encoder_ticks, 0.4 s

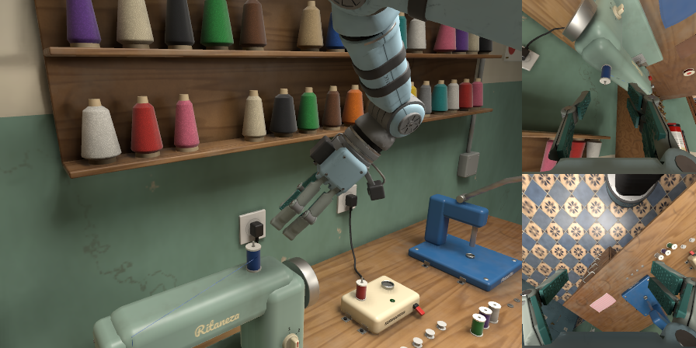R joints 68 0 46 0 -114 0, 552 -212 367, 0 0 -100, 0 100 0, 120. L joints -35 122 115 -115 73 -34, 318 549 386, 1 67 -75, -99 -7 -8, 60. Torso joints 502. Camera -244 493 623, 94 17 -29, 18 -98 -1
2820,2047,2572,2047,752,2048,120,1652,3434,3360,735,2881,1667,60,502

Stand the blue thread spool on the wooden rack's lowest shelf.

2820,2048,2573,2048,751,2048,120,1516,3473,3354,603,2857,1704,60,502
